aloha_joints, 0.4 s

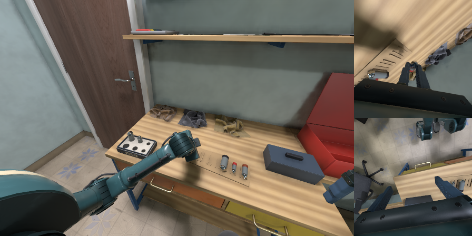R joints 98 75 -86 122 98 -99 48, 362 -316 997, 0 0 -100, 0 100 0, 110. L joints 29 20 -41 116 5 -89 -12, 515 101 881, 71 -4 -71, 61 54 58, 17. Torso joints 365. Base. Head 20 34. Camera 112 30 1311, 77 28 -56, 34 -94 0
[0.504, 0.346, -0.718, 2.024, 0.094, -1.555, -0.214, 0.15, 1.709, 1.305, -1.493, 2.131, 1.715, -1.730, 0.838, 1.00, 0.365, 0.000, 0.000, 0.000, 0.351, 0.600]

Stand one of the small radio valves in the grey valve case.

[0.549, 0.507, -0.742, 2.082, 0.216, -1.531, -0.454, 0.13, 1.710, 1.305, -1.493, 2.131, 1.715, -1.730, 0.838, 1.00, 0.365, 0.000, 0.000, 0.000, 0.351, 0.600]
